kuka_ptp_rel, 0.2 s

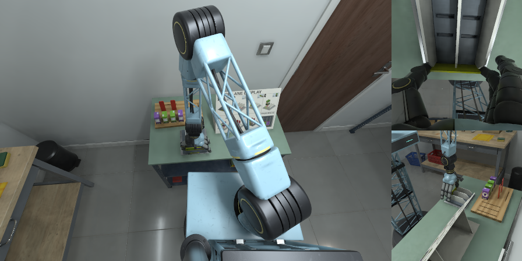R joints -26 59 3 127 29 -6 83, 450 212 56, 0 -1 -100, 9 -100 1, 113, tips 0 -71 176, 30 95 176, 0 65 178, -30 95 176. Torso joints 796. Base. Camera 6 204 1070, 49 0 -87, 1 -100 0

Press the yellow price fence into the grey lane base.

PTP_REL {A1 0.24, A2 0.76, A3 0.23, A4 -0.37, A5 -0.07, A6 -0.44, A7 -0.06}
GRIP(98.2)
